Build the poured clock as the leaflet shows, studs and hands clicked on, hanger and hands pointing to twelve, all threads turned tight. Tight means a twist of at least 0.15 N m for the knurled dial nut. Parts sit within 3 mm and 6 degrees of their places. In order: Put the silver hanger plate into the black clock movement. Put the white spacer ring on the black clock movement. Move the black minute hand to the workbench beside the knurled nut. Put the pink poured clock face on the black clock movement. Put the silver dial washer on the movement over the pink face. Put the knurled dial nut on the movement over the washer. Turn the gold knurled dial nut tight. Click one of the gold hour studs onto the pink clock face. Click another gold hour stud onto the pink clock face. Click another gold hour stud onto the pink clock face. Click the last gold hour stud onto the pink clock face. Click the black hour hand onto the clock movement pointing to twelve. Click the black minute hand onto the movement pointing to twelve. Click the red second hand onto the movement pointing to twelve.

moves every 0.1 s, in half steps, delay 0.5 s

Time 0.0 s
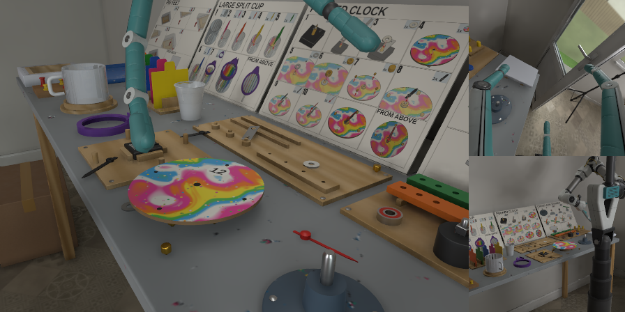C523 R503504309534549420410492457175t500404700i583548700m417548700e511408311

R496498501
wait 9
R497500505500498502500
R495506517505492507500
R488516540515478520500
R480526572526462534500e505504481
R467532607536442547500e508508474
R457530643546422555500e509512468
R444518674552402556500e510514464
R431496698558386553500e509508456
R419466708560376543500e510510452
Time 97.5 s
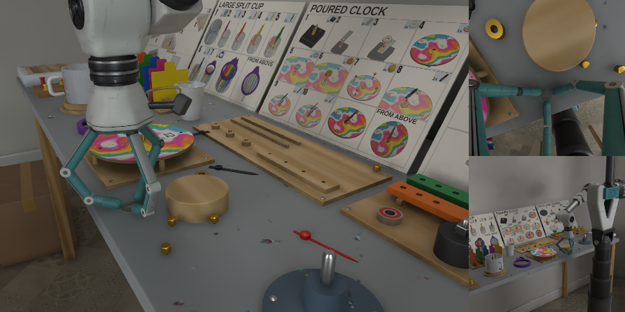C523 R465575371500600500463500407020t500483667i514508667m486508667e518460314

hold
R498498500m506496497
Ri494497497m506497497
hold
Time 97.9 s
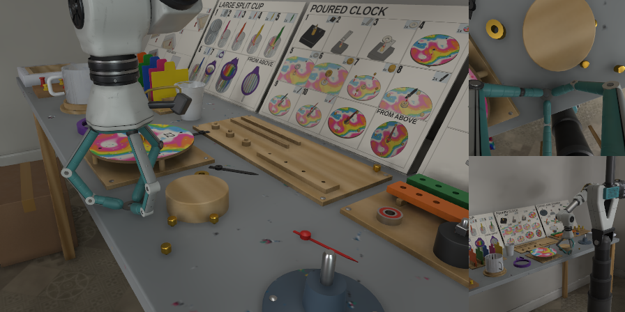C523 R465574371500600500463500407019t500486668i514509668m486509668e518459314

hold
R498476500
R497450507
R495422531
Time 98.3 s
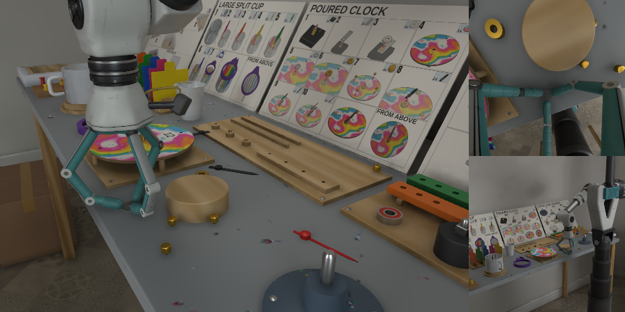C523 R465575371500600500463500407019t500485667i514508667m486508668e518460314

R490410560
R486420598
R484440626e476478589
R481464643e467490605
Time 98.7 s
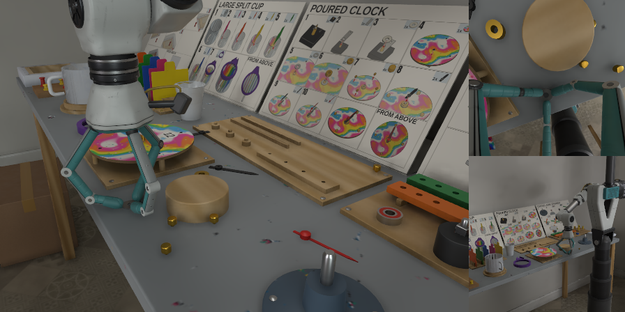C523 R465572371500600500463500407019t500485667i514508667m486508668e518458313

R481482651
R480492647
R482496635
R484498612
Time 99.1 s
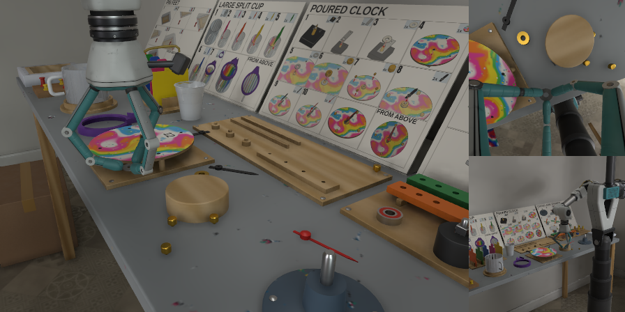C523 R464561380500600500463500407019t500485667i514508667m486508668e517453318

R488500587
R491504556
R495508529
R496514511
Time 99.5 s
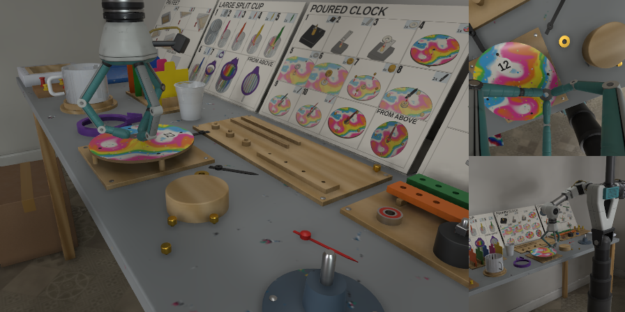C523 R462558405500600499463499407019t500485667i514508667m486508668e509454339

R496516503
R498512500502500500500
hold
R498500500t500504498i494498498
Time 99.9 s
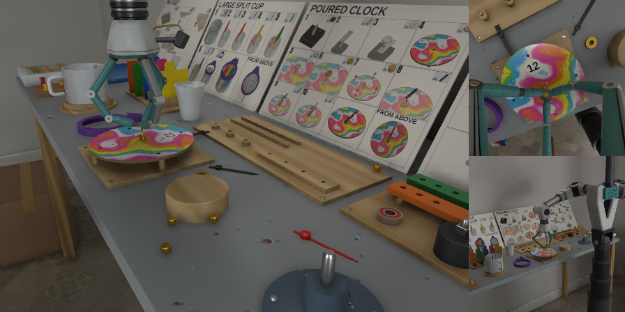C523 R461559416500600499463499407019t500485667i514508667m486508668e505456346

hold
hold
R498500500
R498502500
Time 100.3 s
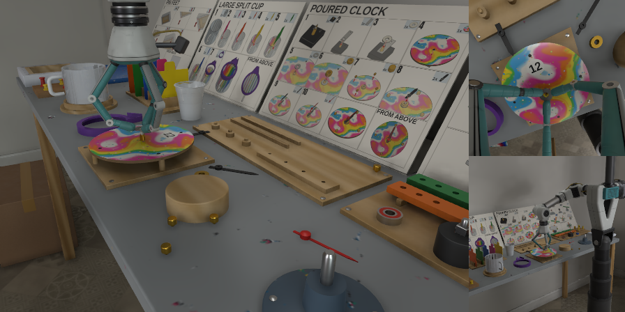C523 R460561416500600500463500407019t500485667i514508667m486508668e505457346

R498506500
R498510500
R496512501
R496514501
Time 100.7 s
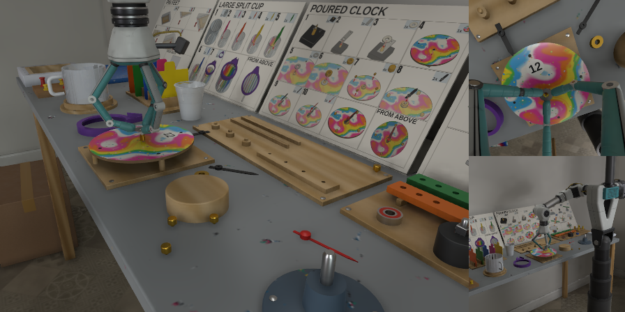C523 R460561416500600500463500407019t500485667i513508668m486508668e505457346

R496514501
R498514500
R498514500
R498514500
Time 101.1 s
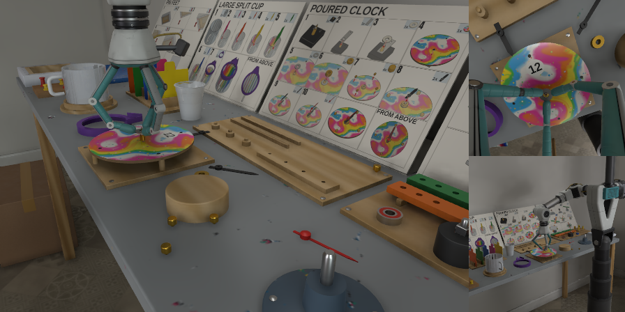C523 R461562416500600500463500407019t500485667i513508668m486508668e504458346

R498512500
hold
hold
hold
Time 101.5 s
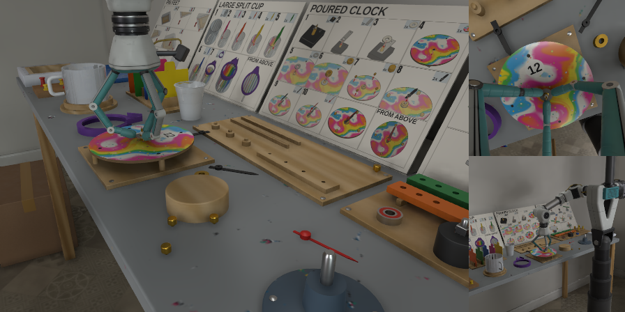C523 R461565416500600500463500407019t500485667i513508668m486508668e504460347

Rt500502499i497499499m503499499
Rt500500501i500500501m501500500
Rt500499500i501500500m499500500
Rt500498500i502501500m498501500
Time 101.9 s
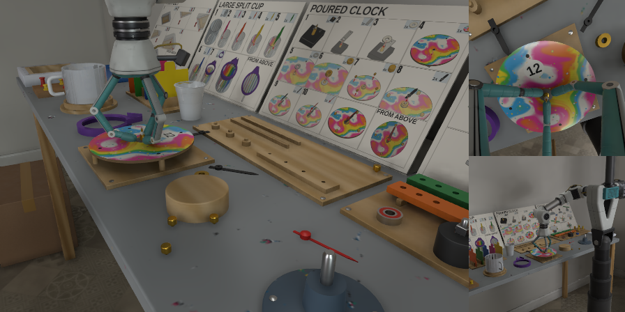C523 R461566416500600500463500407019t500485667i513508668m486508668e504460347

Rt500497500i503501500m497501500
Rt500496500i503502500m497502500
Ri503502501m497502501
Rt500497501i503502501m497502501
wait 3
R496474499507490495500t500496501i504502501m497502501
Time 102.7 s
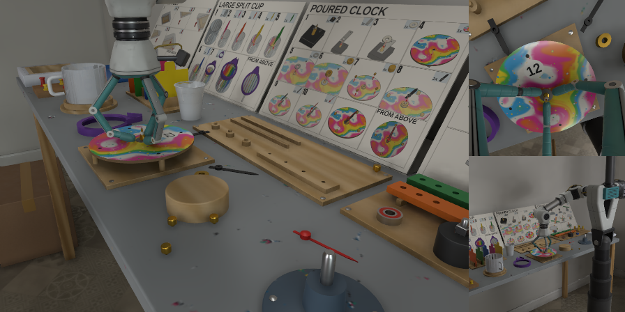C523 R461566416500600500463500407026t500481666i516510667m483510667e504460347

R495446495516478489500t500495501
R498410490531454479500t500498501i502501500m499501500
R503388481541430469500t500501500i499499499
R517378469540408461500m501499499
R533382456533396456500e537374417
R555404442519388454500i499500500m501499500e534380401
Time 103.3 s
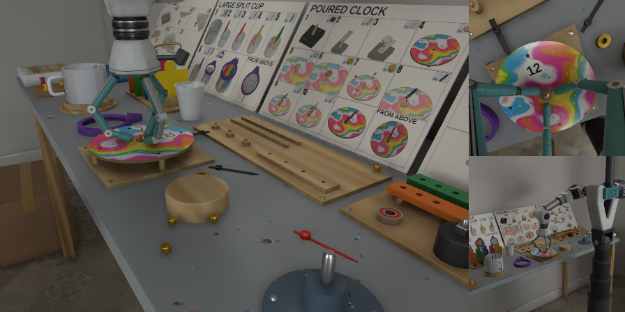C523 R461564416502600503467503406034t500477667i520512668m480512668e505458346

R574430431506386452500e530390390
R588466422492384453500e526412386
R594494420484384454500e519430393
R589530426473384460500
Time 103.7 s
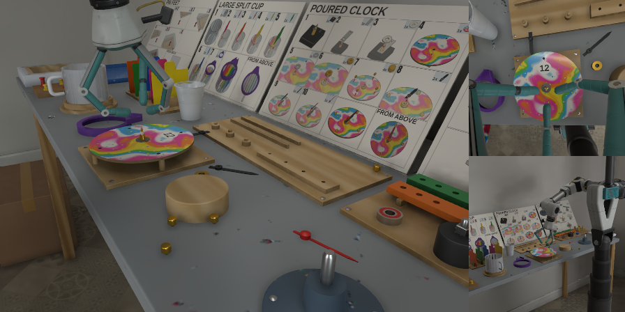C523 R464547414513596527510525404032t500478667i520511667m480511667e510442337

R579560438466386465500e512490447
R560586458458390477500e511528482
R545602476451396486500e510558513
R527608491447404497500e506590537
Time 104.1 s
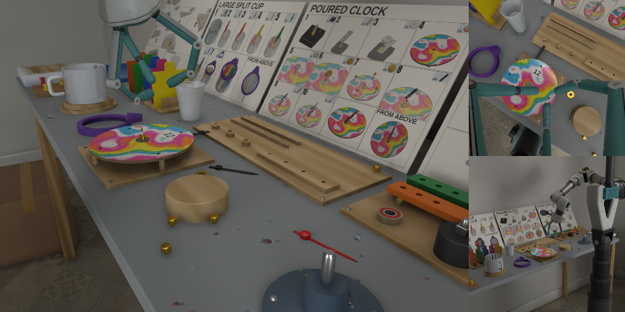C523 R477538404517591537568516429032t500478667i519511667m481511668e515426320

R514610502444412507500e500604561
R505600505453430510500
R499582506467452511500
R496556503481472507500
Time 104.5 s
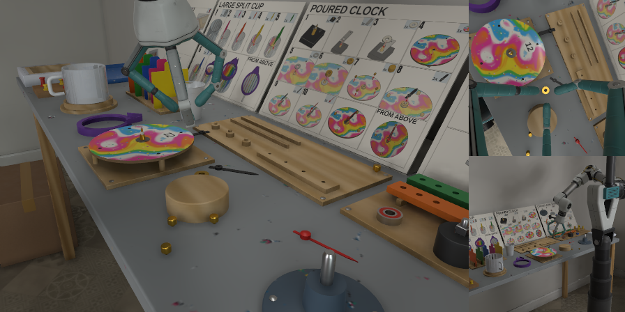C523 R487550395512596527597494478032t500478667i519511667m481511668e516427316

R496530501
hold
hold
R498500500
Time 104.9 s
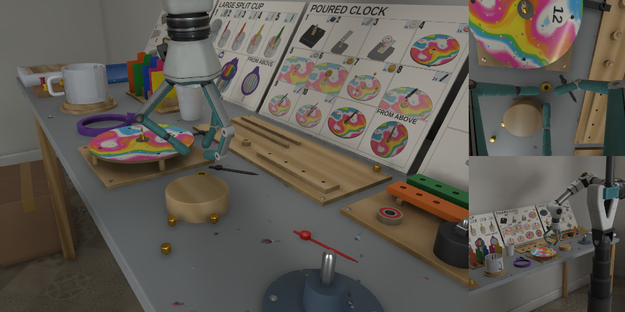C523 R489565394503600505599496516032t500478667i519511667m481511668e516439323

hold
hold
hold
R500504500
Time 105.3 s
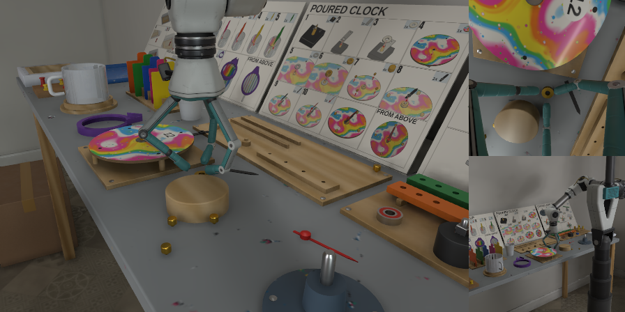C523 R489570394500600500597500525032t500478667i519511667m481511668e515445327

R500510502
R502516502
R500516502
R500516502
R498512500
R498508500
hold
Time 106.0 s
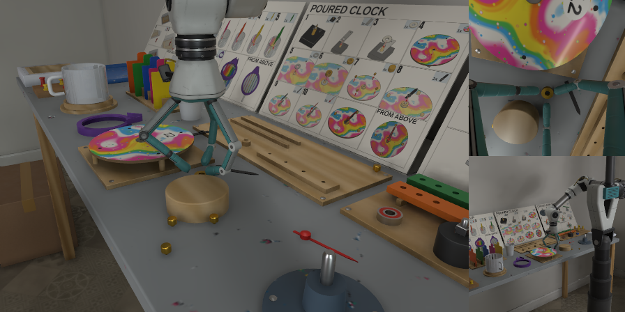C523 R489571394500600500597500525032t500478667i519511667m481511668e515446327

hold
hold
Rt500503500i498498500m503499500
Rt500505500i496497500m505498500
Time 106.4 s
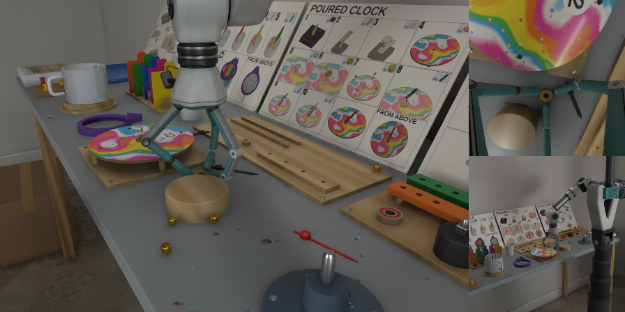C523 R489574394500600500597500525032t500478667i519511667m481511668e514448328

Rt500505500i496498500m505497500
Rt500505500i496498500m504497500
Rt500499500i496498500m500499500
Rt500501499i498499499m503498498
Rt500505497i495497497m506496496
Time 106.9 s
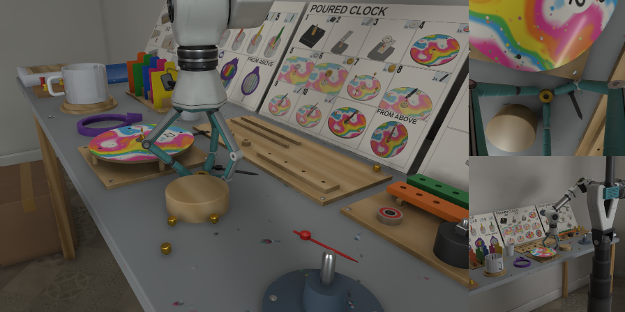C523 R490574394500600500597500525028t500480667i518510667m483510668e514448328

Rt500508496i494497496m509496495
Rm508496496
Rt500505497i494496496
Ri493496496m508495496
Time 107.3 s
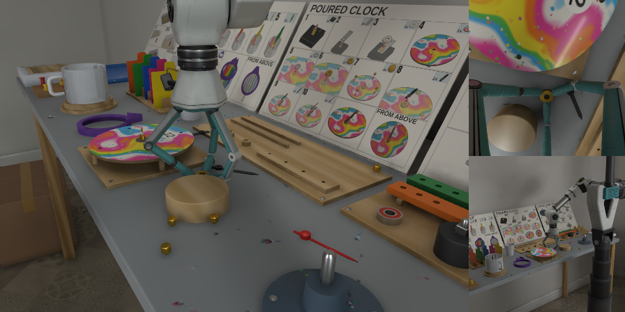C523 R489574394500600500597500525022t500482668i514508668m485508668e514448328

hold
hold
R498478500500494500500
R494454503500486500500t500505498
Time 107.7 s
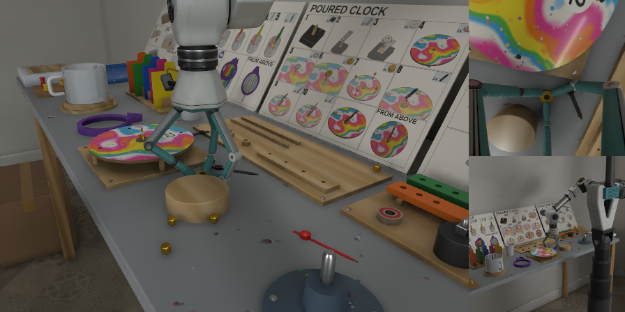C523 R490574394500600500597500525019t500485666i514508667m486509667e514448328

R482426513500458500500
R464410526500430500500t500506498i492496496
R440418544500402500500m509494495e487458533
R423436559500388500500
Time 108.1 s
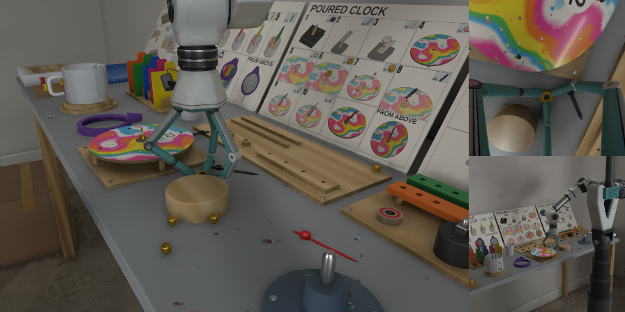C523 R489574394500600500597500525019t500484666i514508667m486508667e514448328

R408462570500380500500
R403480575498378500500
R401492573498386500500
R406496570500398500500
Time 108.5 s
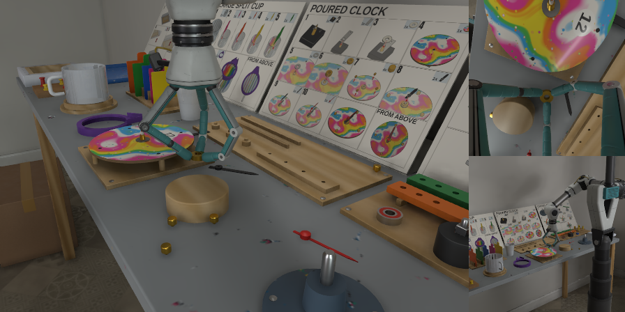C523 R486562397500600500585500552019t500484667i514508667m486508667e514442328

R421500560500420500500
R437504547502442500500e466510552
R460508529502466500500e477510534
R478512514
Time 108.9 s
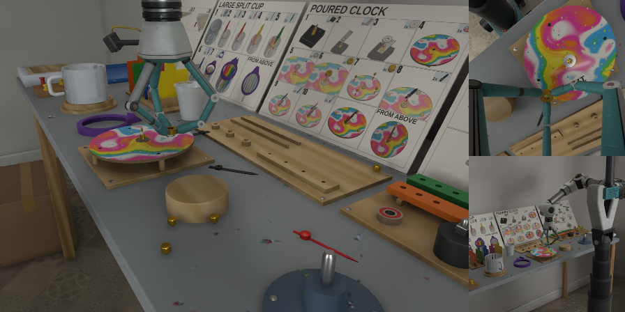C523 R472558408500600500538500592019t500484667i514508667m486508667e508442340

R491514506
R496514501
hold
hold
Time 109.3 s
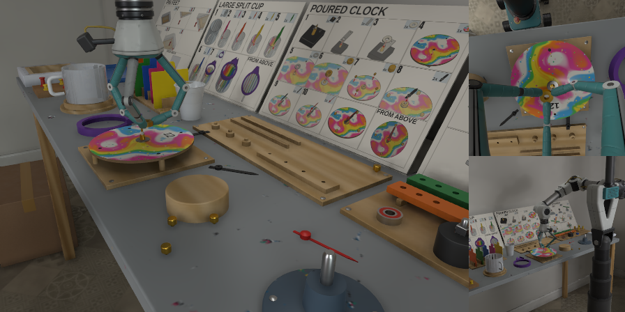C523 R462558415500600500505500600019t500484667i514508667m486508667e504444348

hold
R498500500
hold
hold
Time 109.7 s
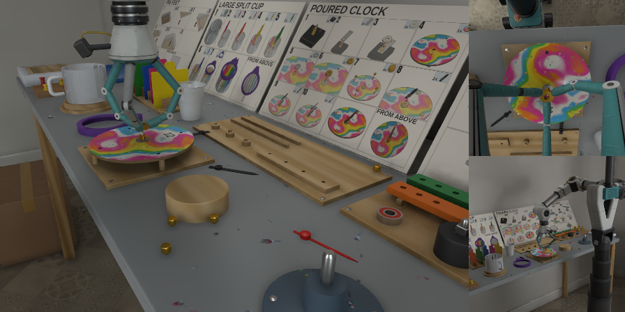C523 R461561416500600500500500600019t500484667i514508667m486508667e502445351

hold
R496498501
R494502501
R492504503
R494508503
R496510503
R498512500
R498512500
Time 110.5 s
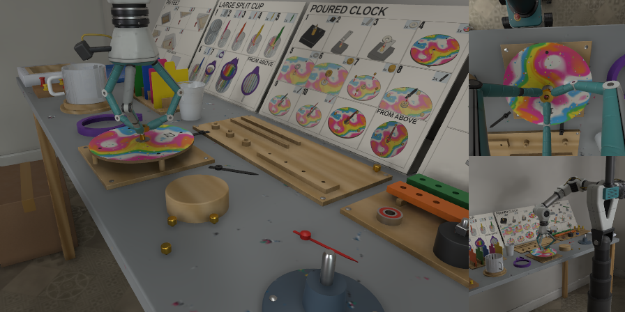C523 R461561417500600500500500600019t500484667i514508667m486508667e502445351

R496510501
hold
hold
hold
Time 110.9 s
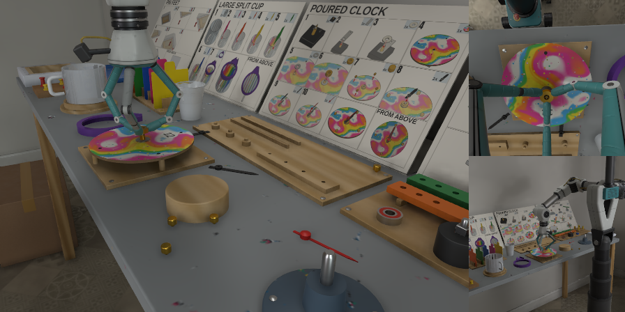C523 R460563417500600500500500600019t500484667i514508667m486508667e502447352

hold
hold
hold
hold
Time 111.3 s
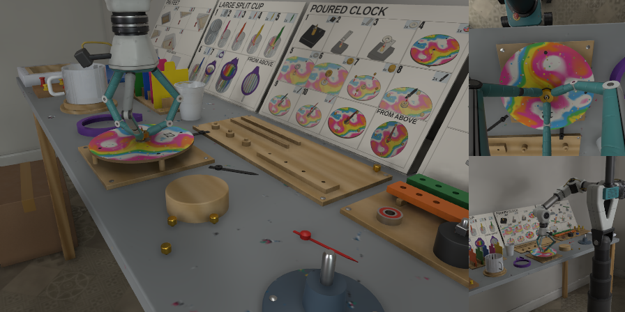C523 R460564417500600500500500600019t500484667i513508667m486508667e501448352

R498500500500544500500
R498500502500588500500t500506497i492497496m509495496
R500500502500626500500e497496505
R500500502500644500500
R500500502500650500500
R498500502500652500500
R498500500500652500500e497492505
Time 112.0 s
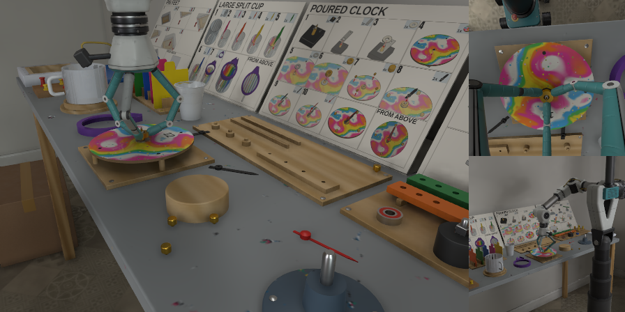C523 R460564417500600501516499599019t500484667i514508667m486508667e501448352

R498500500500652500500
R498500500500652500500
R498500500500652500500e497492505
R498500500500652500500
